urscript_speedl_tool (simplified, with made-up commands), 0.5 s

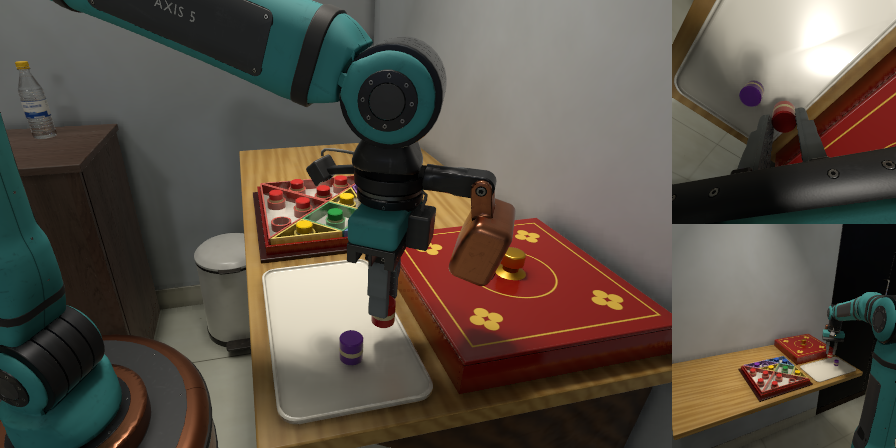R 52 294 386, 0 100 0, 39 0 92, 26. Camera 366, 0 46 89, 100 0 0

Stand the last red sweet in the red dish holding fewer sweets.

speedl(in_tool([0.153, 0.122, -0.035, 0.00, 0.00, 0.00]), a=5)
rq_move(201)
